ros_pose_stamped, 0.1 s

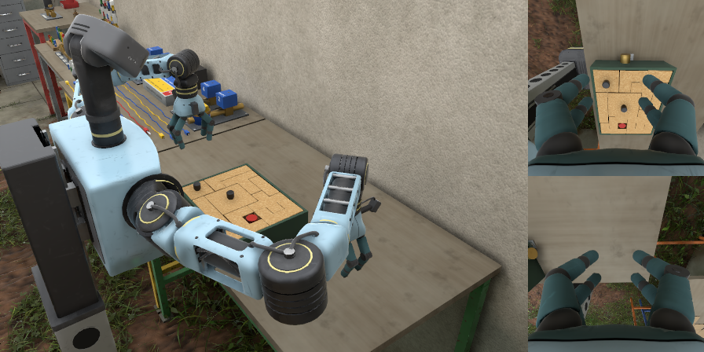R 402 -329 958, 0 0 -100, -1 -100 0, 44, tips 19 -31 131, 19 30 131, -19 30 131, -19 -31 131. L 342 261 1024, 0 0 -100, 100 0 0, 70, tips 19 43 131, 19 -43 131, -19 -43 131, -19 43 131. Base. Camera -142 -898 1660, 45 72 -53, 84 -55 -3
right_pose: {position: {x: 0.4017, y: -0.3286, z: 0.9583}, orientation: {x: 1.000, y: -0.004, z: -0.001, w: 0.000}}
right_gripper: {position: 0.0445}
right_thumb: {thumb_x: 0.0188, thumb_y: -0.0306, thumb_z: 0.1313}
right_index: {index_x: 0.0186, index_y: 0.0300, index_z: 0.1308}
right_middle: {middle_x: -0.0186, middle_y: 0.0301, middle_z: 0.1306}
right_ring: {ring_x: -0.0186, ring_y: -0.0305, ring_z: 0.1312}
left_pose: {position: {x: 0.3423, y: 0.2609, z: 1.0241}, orientation: {x: 0.706, y: 0.709, z: -0.001, w: 0.001}}
left_gripper: {position: 0.0698}
left_thumb: {thumb_x: 0.0186, thumb_y: 0.0430, thumb_z: 0.1313}
left_index: {index_x: 0.0186, index_y: -0.0430, index_z: 0.1313}
left_middle: {middle_x: -0.0186, middle_y: -0.0430, middle_z: 0.1311}
left_ring: {ring_x: -0.0186, ring_y: 0.0426, ring_z: 0.1314}
base: {forward: 0.0000, left: 0.0000, turn_left: 0.000}

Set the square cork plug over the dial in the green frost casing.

finished: true
